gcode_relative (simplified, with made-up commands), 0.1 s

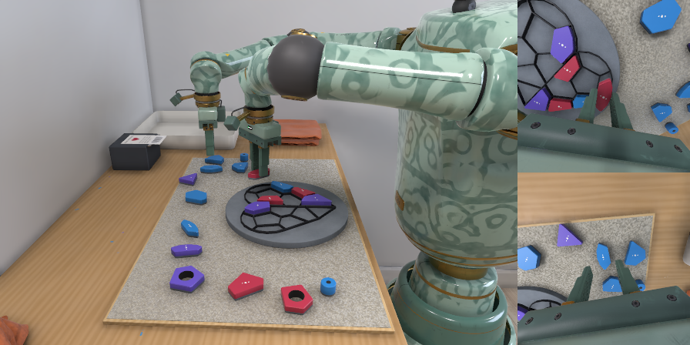R 612 -219 81, 0 0 -100, 15 -99 0, 41. L 470 -81 82, 0 0 -100, 59 -81 0, 23. Base. Camera 427 756 454, 5 -91 -41, -100 -5 -1

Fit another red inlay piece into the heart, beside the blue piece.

T1 G91 G1 X0.6 Y1.1 Z-8.3
T2 G91 G1 X0.3 Y0.1 Z-2.3 A0.0 B0.0 C0.0 S0.0
